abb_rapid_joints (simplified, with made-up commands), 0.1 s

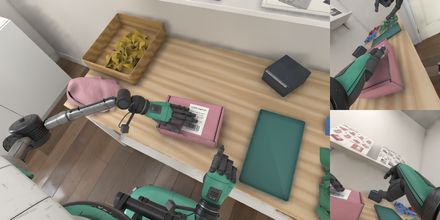R joints 4 71 -64 138 -88 -85 123, 370 -204 160, 94 3 -34, 34 -16 93, 24, tips 15 19 124, 15 74 125, 7 44 75, -10 41 66, -21 39 59. L joints 57 42 -69 102 87 -45 -38, 455 3 46, 4 -20 -98, -16 97 -20, 30, tips 57 -104 75, 26 -143 97, 4 -153 102, -17 -145 97, -39 -120 89. Torso joints 231. Base. Camera 214 -214 776, 36 32 -88, 34 -92 -19
T_ROB_R: MoveAbsJ [3.5,71.3,-63.5,137.8,-88.3,-84.6,123.4], v10, fine, tool0;
T_ROB_R: g_MoveTo 24.4;
T_ROB_R: Set_thumb [14.6,19.4,124.0];
T_ROB_R: Set_index [15.2,74.1,125.4];
T_ROB_R: Set_middle [6.6,43.5,74.6];
T_ROB_R: Set_ring [-10.1,40.5,65.7];
T_ROB_R: Set_little [-21.3,39.0,59.3];
T_ROB_L: MoveAbsJ [57.4,42.3,-69.2,101.9,87.1,-45.3,-37.7], v10, fine, tool0;
T_ROB_L: g_MoveTo 29.6;
T_ROB_L: Set_thumb [56.5,-103.5,74.6];
T_ROB_L: Set_index [26.4,-143.1,96.9];
T_ROB_L: Set_middle [3.8,-153.2,102.4];
T_ROB_L: Set_ring [-17.5,-145.0,97.5];
T_ROB_L: Set_little [-39.2,-120.4,88.5];
Set_torso [231.1];
Set_base [0.0,0.0,0.0];

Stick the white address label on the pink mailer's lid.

T_ROB_R: MoveAbsJ [3.5,71.2,-63.5,137.7,-88.3,-84.5,123.3], v10, fine, tool0;
T_ROB_R: g_MoveTo 24.2;
T_ROB_R: Set_thumb [14.7,19.2,124.0];
T_ROB_R: Set_index [15.1,74.2,125.4];
T_ROB_R: Set_middle [6.6,43.5,74.7];
T_ROB_R: Set_ring [-10.1,40.6,65.6];
T_ROB_R: Set_little [-20.9,39.0,59.3];
T_ROB_L: MoveAbsJ [55.6,41.2,-69.7,99.3,87.2,-43.9,-40.5], v150, fine, tool0;
T_ROB_L: g_MoveTo 29.5;
T_ROB_L: Set_thumb [57.3,-103.7,74.6];
T_ROB_L: Set_index [27.1,-143.3,97.4];
T_ROB_L: Set_middle [3.9,-152.6,102.8];
T_ROB_L: Set_ring [-17.4,-145.0,97.5];
T_ROB_L: Set_little [-39.6,-122.9,84.9];
Set_base [-0.1,0.0,0.0];
